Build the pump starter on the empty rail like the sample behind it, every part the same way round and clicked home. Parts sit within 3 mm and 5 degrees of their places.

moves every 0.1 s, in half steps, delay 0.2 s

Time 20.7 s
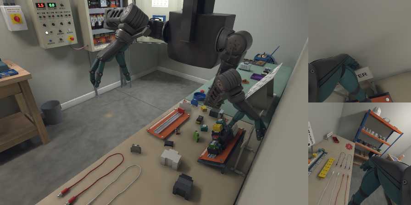C531 R466565392502600491416497446096t515488623i521606624m504606625r487607622e451527495 L594617389495599491410500544096t515512623i521394624m504394625r487393622e590627473

hold
R500496500 L500496500
R500484500e500486500 L500486500e500486500
R500470500e500468500 L500470500e501468502
R500456500e500456500 L500456500e500456500
R500448500e502452501 L500448500e498456493
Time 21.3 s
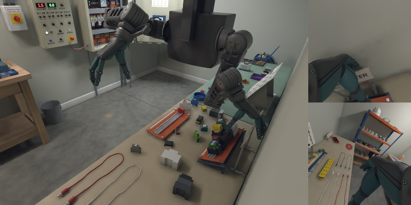C531 R466561392502600491416497446096t515488623i521606624m504606625r487607622e451524495 L594614389495599491410500544096t515512623i521394624m504394625r487393622e590624472

R500448500e502454499 L500448500e496458493
R501454498e501456498 L500454500e499458498
R500460500e500458500 L500460500e500458500
R500462500e500460500 L500460500e502458501
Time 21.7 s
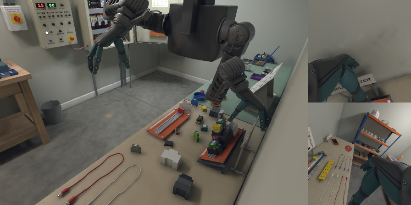C531 R466550392502600491416497446096t515488623i521606624m504606625r487607622e452515495 L594602389495599491410500544096t515512623i521394624m504394625r487393622e589614471

R500458500e500458500 L500458500e500458500
R500458500e500458500 L500458500e500458500
R500458500e500458500 L500458500e500458500
R500460500e500460500 L500460500e499458502
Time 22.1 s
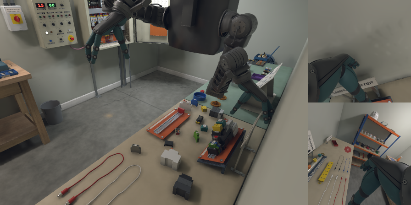C531 R466542392502600491416497446096t515488623i521606624m504606625r487607622e452506495 L594595389495599491410500544096t515512623i521394624m504394625r487393622e590606471

R500464500e498462499 L500464500e500458506
R500476500e498468501 L500476500e503462511
hold
hold
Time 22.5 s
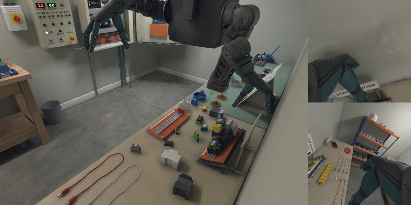C531 R466535392502600491416497446096t515488623i521606624m504606625r487607622e451498495 L594587389495599491410500544096t515512623i521394624m504394625r487393622e590597472

hold
hold
hold
hold
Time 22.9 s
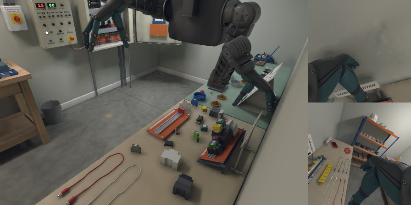C531 R466535392502600491416497446096t515488623i521606624m504606625r487607622e451497495 L594587389495599491410500544096t515512623i521394624m504394625r487393622e590597473

hold
R503504497499500498500
R508512494496500493500
R510518493495500488500
R513524491494500486500
R516528488490500483500
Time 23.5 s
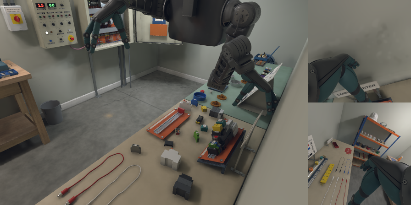C531 R468537391507599488416500446096t515488623i521606624m504606625r487607622e451499495 L594587389495599491410500544096t515512623i521394624m504394625r487393622e590597473

R521532485489502480500
R523536484488502476500
R528538483485502471500e489550501
R528542483484504467500
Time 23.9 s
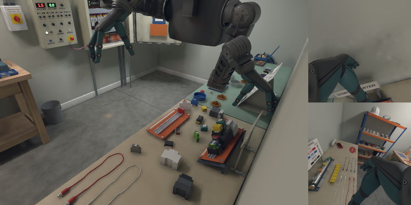C531 R473543388521596481416508446096t515488623i521606624m504606625r487607622e449505495 L594587389495599491410500544096t515512623i521394624m504394625r487393622e590597473

R532542482483506464500
R534542482484508460500
R536542483483510458500
R535542485482510453500
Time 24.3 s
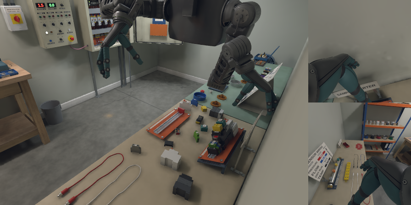C531 R481553383546582467418526449096t515488623i521606624m504606625r487607622e447517497 L594587389495599491410500544096t515512623i521394624m504394625r487393622e590596473

R537540487481512449500e495578519
R536538491482514445500
R535538493483516443500
R534536497484518439500
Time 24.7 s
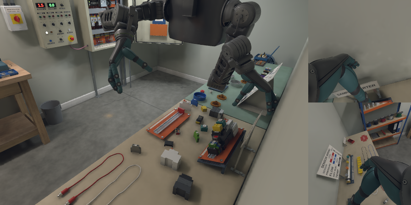C531 R489559380566560454426545451096t515488623i521606624m504606625r487607622e446532500 L594587389495599491410500544096t515512623i521394624m504394625r487393622e590596473

R537534502485518436500
R540532507486518432500
R542528512488516430500
R543526518489518426500
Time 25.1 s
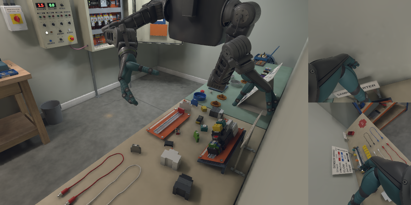C531 R497565380578520440446570453096t515488623i521606624m504606625r487607622e447549507 L594587389495599491410500544096t515512623i521394624m504394625r487393622e590596473

R541524524490518423500
R537522531491518421500e534580551 L500500500
R532518536492518419500e537574554
R522514541492520417500e544572558
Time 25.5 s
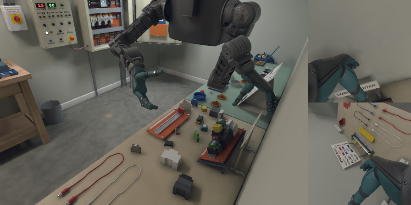C531 R506568384567474430484586452096t515488623i521606624m504606625r487607622e454566516 L594587389495599491410500544096t515512623i521394624m504394625r487393622e590596473

R512516545493522415500e551570562
R502518551493522413500e552564566
R495520557493524413500e555560569
R487522563495524413500e559552572
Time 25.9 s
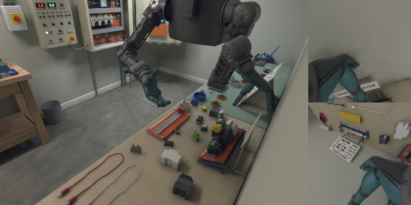C531 R507570393527439425530579447096t515488623i521606624m504606625r487607622e464581529 L594587389495599491410500544096t515512623i521394624m504394625r487393622e590596473

R483526568493526413500e563546574
R481530576491526412500e566538575
R479536581491528412500
R480538586491530412500
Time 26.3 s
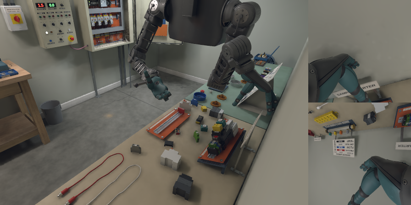C531 R501575408471437428560547435096t515488623i521606624m504606625r487607622e478591545 L594587389495599491410500544096t515512623i521394624m504394625r487393622e590596473

R481544590491532414500
R481550597490536418500
R484554603489538420500
R486558608490542423500
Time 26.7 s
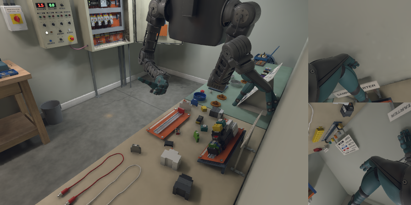C531 R495586428424466444558503419096t515488623i521606624m504606625r487607622e493595561 L594587389495599491410500544096t515512623i521394624m504394625r487393622e590596473

R491560614491544427500
R496560617492546431500
R502558619492548438500
R508556621493548442500e565474558
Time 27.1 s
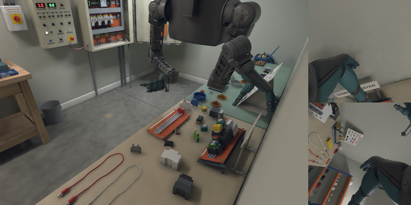C531 R493602456404517477518472406096t515488623i521606624m504606625r487607622e509593576 L594587389495599491410500544096t515512623i521394624m504394625r487393622e590596473

R516552623496550447500e559470556
R519546624498550454500e558466552
R526540622499550458500e557462547
R530534616500550463500e554460544
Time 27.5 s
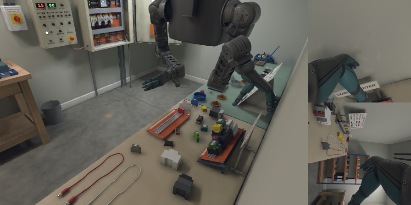C531 R496612480412548505478470407096t515488623i521606624m504606625r487607622e522587588 L594587389495599491410500544096t515512623i521394624m504394625r487393622e590597472

R533528613503548468500e549458539
R534522607506546471500e546458536
R536514601507544475500e541460532
R536508593506540479500e538462527
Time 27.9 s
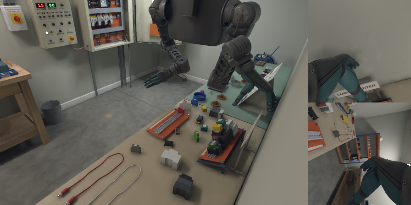C531 R503619506434567533442481421096t515488623i521606624m504606625r487607622e532578598 L594587389495599491410500544096t515512623i521394624m504394625r487393622e590596473

R536504585507538483500e533464524
R534500578508534486500e530464521
R533496569508532488500e526466518
R530494562509528490500e522470517
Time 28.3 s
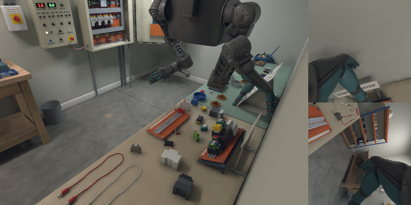C531 R513620527458573554419496442096t515488623i521606624m504606625r487607622e539569603 L594587389495599491410500544096t515512623i521394624m504394625r487393622e590596473

R527492553508524492500e519474514
R523494544506520493500e516478511
R519494535505516495500e512482510
R513494527505512497500
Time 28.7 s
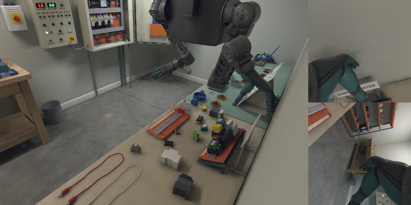C531 R518619537471573562411502455096t515488623i521606624m504606625r487607622e543563607 L594587389495599491410500544096t515512623i521394624m504394625r487393622e590596473

R510496517502508499500
R506498510
hold
hold
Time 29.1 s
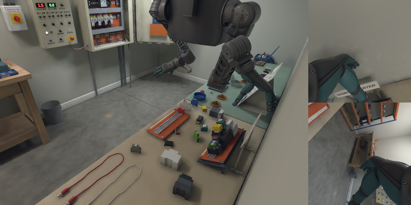C531 R521618542476572565408504461096t515488623i521606624m504606625r487607622e544561608 L594587389495599491410500544096t515512623i521394624m504394625r487393622e590596473

hold
B500500498
B501500494
B503500488
B504500481
B505500475
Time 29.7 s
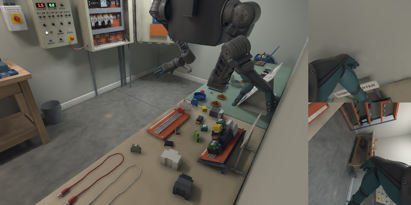C531 R521618542477572566407504463096t515488623i521606624m504606625r487607622e545561608 L592587388495599491411500546096t515512623i521394624m504394625r487393622e589596472

B506501469
B508501463
B509501457
B511501451
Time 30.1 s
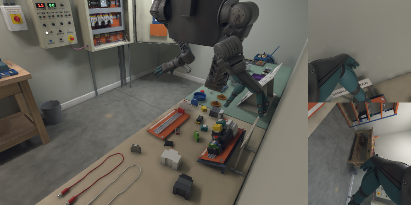C531 R522618543482572567405504469096t515488623i521606624m504606625r487607622e552561607 L581587385495599491415500552096t515512623i521394624m504394625r487393622e583596468

B512502446
B514503442
B515504437
B517505432
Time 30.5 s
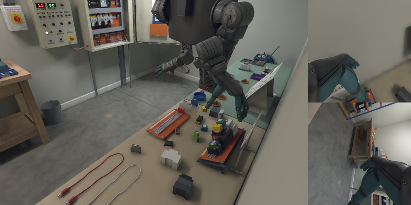C531 R523618545492572569401504484096t515488623i521606624m504606625r487607622e563561603 L559587380493599492423500564096t515512623i521394624m504394625r487393622e573596461

B518506428
B519508425
B520510422
B521511419
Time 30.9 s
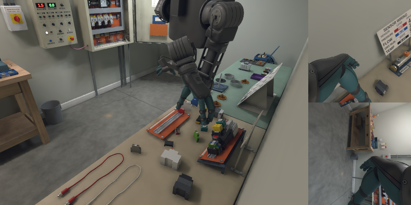C531 R526618545506572569400504504096t515488623i521606624m504606625r487607622e577561594 L527587376492599494437500578096t515512623i521394624m504394625r487393622e557596452

B521513417
B520515415
R502500499501502498500 B520517413
B520518412
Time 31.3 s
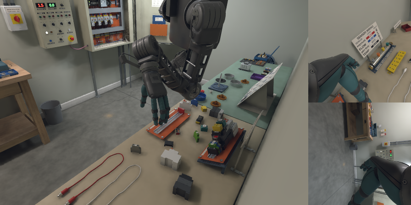C531 R530618543522572566404504528096t515488623i521606624m504606625r487607622e592561577 L491587378491599496458500591096t515512623i521394624m504394625r487393622e538596445

R498500499500500500500 B519519412
B518521412
B516522412
B514523413
